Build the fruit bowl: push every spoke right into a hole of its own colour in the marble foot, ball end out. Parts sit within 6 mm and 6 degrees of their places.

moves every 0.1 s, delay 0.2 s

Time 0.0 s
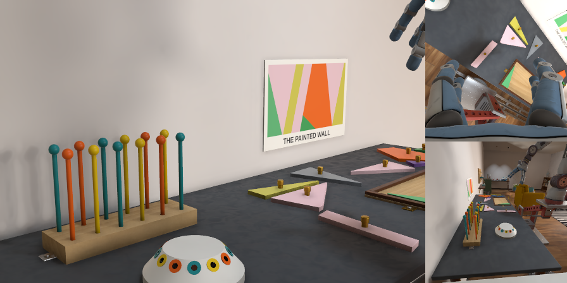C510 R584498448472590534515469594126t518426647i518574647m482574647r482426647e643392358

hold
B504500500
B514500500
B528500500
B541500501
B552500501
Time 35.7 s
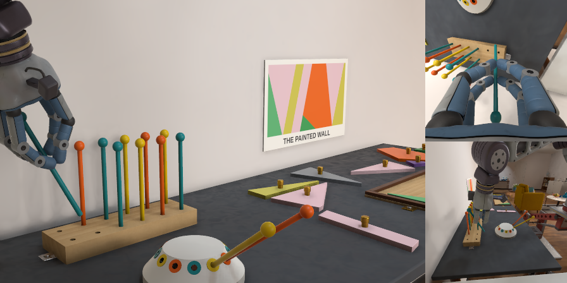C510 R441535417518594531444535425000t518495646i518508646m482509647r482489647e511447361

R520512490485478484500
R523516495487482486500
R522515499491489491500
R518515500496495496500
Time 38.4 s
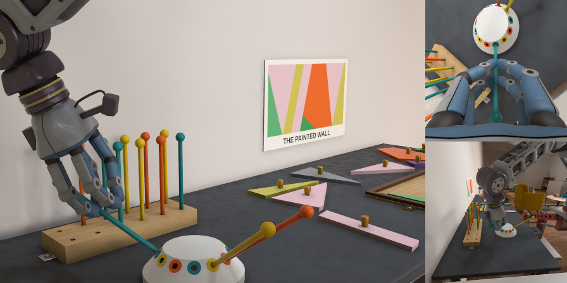C510 R462550411540590514488520403000t518495646i518508646m482509647r482489647e512449364

R504503500
R507506500
R510508500
R511509500
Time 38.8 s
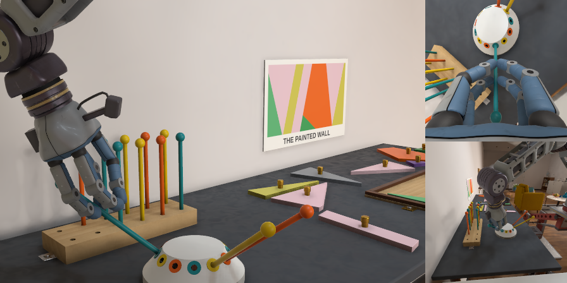C510 R463551411540590514488520403000t518495646i518508646m482509647r482489647e512448364

R509507501
R507505501
R504503501
Ri500497499
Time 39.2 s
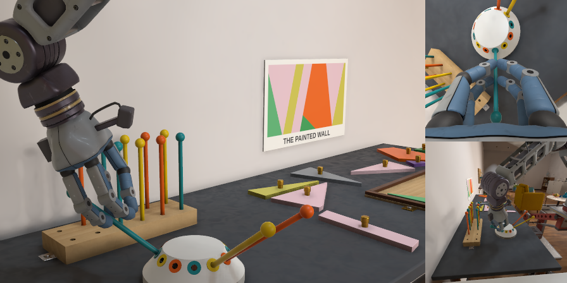C510 R467554411540590514488520403000t518495646i518508646m482509647r482489647e514446365

hold
hold
hold
hold
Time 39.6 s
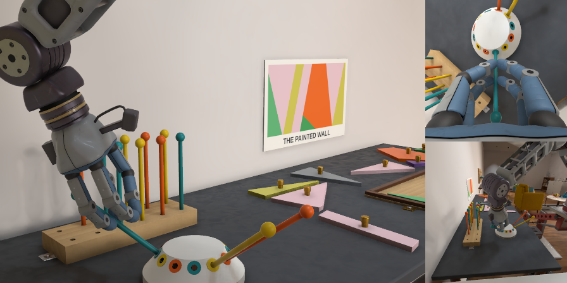C510 R468555411540590514488520403000t518495646i518508646m482509647r482489647e514446365

hold
Rt500499499i500500499m500497498r500504498
Rt500492500i500505500m500503499r500499499
Rt500489500i500509500m500507500r500495500
Rt500490501i500508501m500507500r500495500
Rm500506500
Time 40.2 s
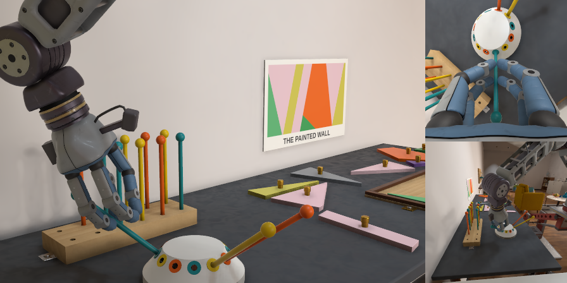C510 R468555411540590514488520403007t518489646i518512646m482511646r482487646e514446365

Rt500498500m500503500
hold
R500499499
R501490497
R503481497499500501500
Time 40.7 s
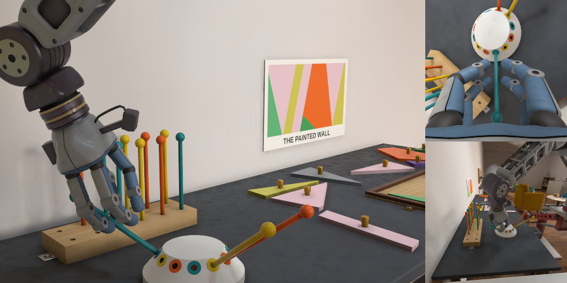C510 R468555411540590514488520403017t518483647i518517647m482517646r482483646e514446365

R506475502497500503500
R510475511495501506500
R516476526491503512500
R522480541489503518500
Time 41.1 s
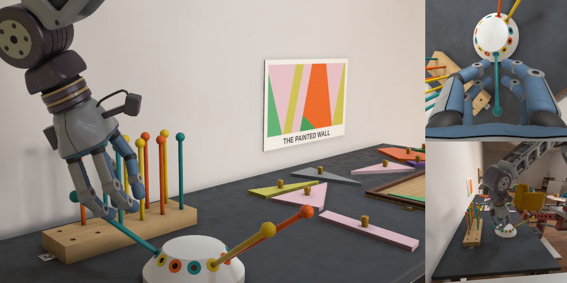C510 R470547411538592512488518402018t518483646i518517647m482517646r482483646e519439365

R528486552489503521500
R531491556492503521500
R535494559496503521500
R537494558500503520500
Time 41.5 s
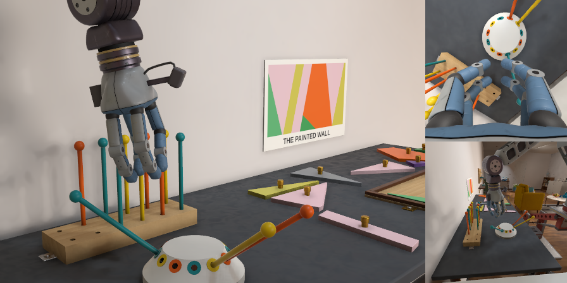C510 R479540428514599497482500402018t518483646i518517647m482517646r482483646e535431378

R539494557504504520500
R538497554506504518500
R533502546507504516500
R524508536508504514500
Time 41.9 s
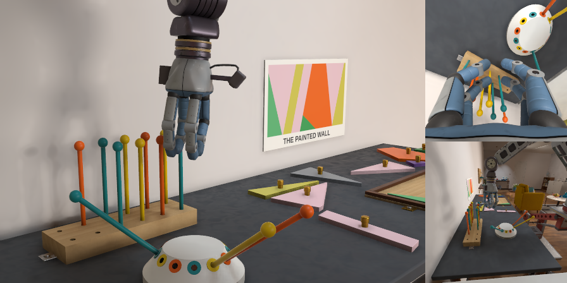C510 R493538451485599498478494403018t518483646i518517647m482517646r482483646e552426388

R512513525507503510500
R501515516504502505500
R492516509502501502500
R490512505
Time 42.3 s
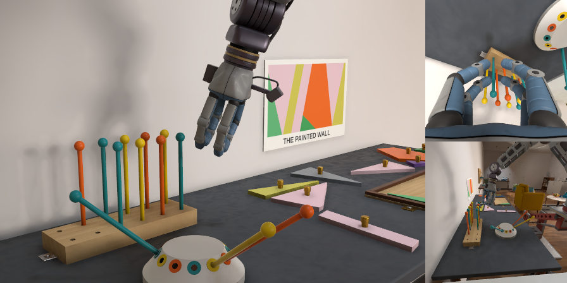C510 R501541465468594508474499404018t518483646i518517647m482517646r482483646e558428393

R492508502
hold
hold
hold
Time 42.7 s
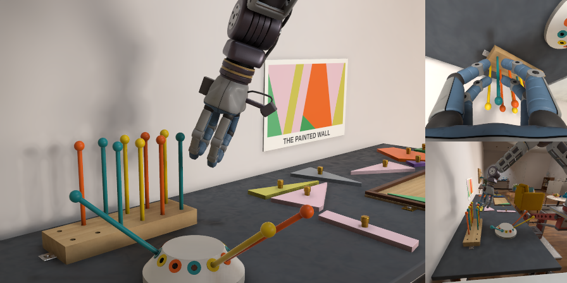C510 R497546467467594509473500404018t518483646i518517647m482517646r482483646e556431395

R495505500
R490510500
R486514501
R487514502
R488513502
